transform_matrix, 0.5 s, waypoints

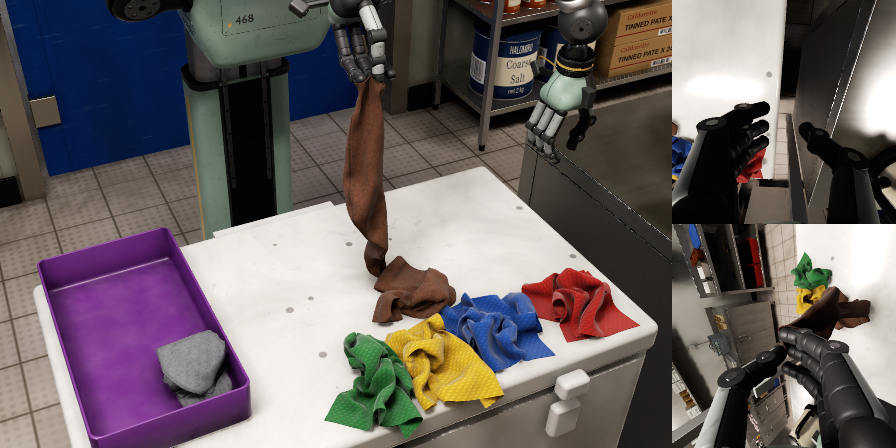R 568 -11 1233, 72 -5 -69, -69 4 -72, 0, tips 0 -6 143, 23 3 144, 0 11 147, -23 3 145. L 555 369 1002, 0 1 -100, 0 100 1, 34, tips 0 26 145, 23 -25 147, 0 -25 147, -23 -25 147. Base. Camera 1524 -527 1780, -72 34 -60, 43 90 0
right matrix: -0.060 -0.689 0.723 0.568 -0.998 0.036 -0.049 -0.011 0.007 -0.724 -0.689 1.233; gripper: 0.000; thumb: 0.000 -0.006 0.143; index: 0.023 0.003 0.144; middle: 0.000 0.011 0.147; ring: -0.023 0.003 0.145
left matrix: -1.000 0.005 -0.002 0.555 0.005 1.000 0.010 0.369 0.002 0.010 -1.000 1.002; gripper: 0.034; thumb: 0.000 0.026 0.145; index: 0.023 -0.025 0.147; middle: 0.000 -0.025 0.147; ring: -0.023 -0.025 0.147
base: 0.000 0.000 0.000

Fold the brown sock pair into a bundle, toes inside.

right matrix: -0.119 -0.671 0.732 0.569 -0.993 0.079 -0.089 -0.030 0.002 -0.737 -0.675 1.277; thumb: 0.000 0.000 0.140; middle: 0.000 0.003 0.144; ring: -0.023 0.003 0.144
left thumb: 0.000 0.027 0.145
